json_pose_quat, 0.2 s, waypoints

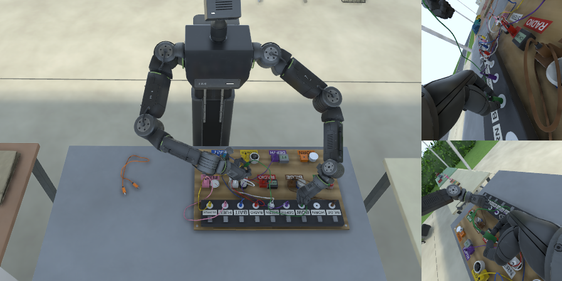R 468 108 234, -72 56 -41, 69 54 -48, 3, tips 14 28 90, 15 48 91, 5 37 53, -9 36 47, -18 35 43. L 553 352 61, 32 0 -95, -20 98 -7, 2, tips 13 -29 104, 13 -48 106, 5 -37 53, -8 -36 47, -18 -35 43. Base. Camera 1261 -97 1436, -61 4 -79, 4 100 3
{"right": {"position": [0.468, 0.108, 0.234], "rotation": [0.544, -0.477, -0.690, -0.029], "gripper": 0.003, "thumb": [0.014, 0.028, 0.090], "index": [0.015, 0.048, 0.091], "middle": [0.005, 0.037, 0.053], "ring": [-0.009, 0.036, 0.047], "little": [-0.018, 0.035, 0.043]}, "left": {"position": [0.553, 0.352, 0.061], "rotation": [0.160, -0.102, 0.982, -0.018], "gripper": 0.002, "thumb": [0.013, -0.029, 0.104], "index": [0.013, -0.048, 0.106], "middle": [0.005, -0.037, 0.053], "ring": [-0.008, -0.036, 0.047], "little": [-0.018, -0.035, 0.043]}, "base": [0.000, 0.000, 0.000]}

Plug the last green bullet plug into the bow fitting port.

{"right": {"gripper": 0.000, "thumb": [0.015, 0.034, 0.088], "index": [0.016, 0.042, 0.088], "ring": [-0.009, 0.036, 0.046]}, "left": {"position": [0.552, 0.352, 0.062], "gripper": 0.000, "thumb": [0.014, -0.041, 0.100], "index": [0.016, -0.033, 0.100]}}
